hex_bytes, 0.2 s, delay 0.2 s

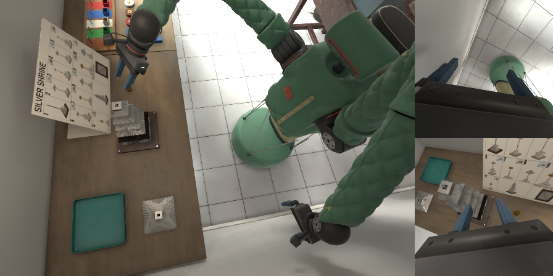R -254 605 404, -52 76 -39, -60 0 80, 54. L 393 750 -81, 0 100 0, -38 0 93, 110. Base. Camera 880, 8 95 30, 100 -9 0

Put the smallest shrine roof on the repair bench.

8DA6487F96859769308377FF7FB802800800800000800800800
